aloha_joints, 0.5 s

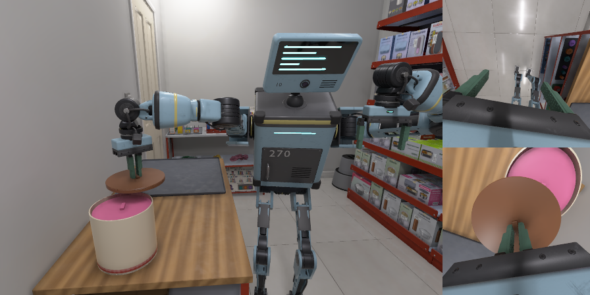R joints 135 -3 93 72 71 93 59, 513 -545 235, -1 -1 -100, 78 -62 0, 11. L joints 132 46 -69 111 113 -115 72, 415 219 324, 0 0 -100, 0 -100 0, 110. Torso joints 402. Base. Camera 1197 -165 516, -96 -14 -26, -14 99 -1
[2.312, 0.798, -1.202, 1.932, 1.977, -2.009, 1.264, 1.00, 2.362, -0.047, 1.626, 1.263, 1.245, 1.625, 1.025, 0.10, 0.402, 0.000, 0.000, 0.000]

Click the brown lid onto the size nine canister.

[2.311, 0.800, -1.202, 1.934, 1.978, -2.008, 1.265, 1.00, 2.299, 0.023, 1.667, 0.897, 1.295, 1.650, 1.323, 0.00, 0.402, 0.000, 0.000, 0.000]
